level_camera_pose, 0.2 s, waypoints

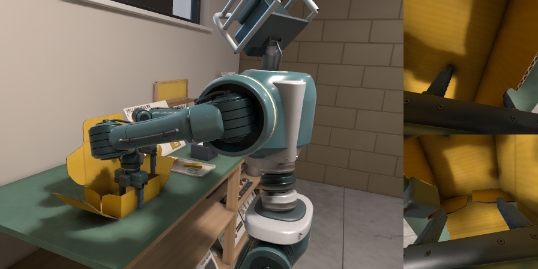R -215 435 1168, 1 100 1, -90 1 43, 90. L -225 511 1022, 2 100 -1, 91 -2 -42, 61. Base. Camera 526, 1 24 97, 100 -5 0
R446609542501600501410501543090 L444628506502600499591498458061 B500500500

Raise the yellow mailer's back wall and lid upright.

R446612542503600500410503543091 L444631505505600497591494458062
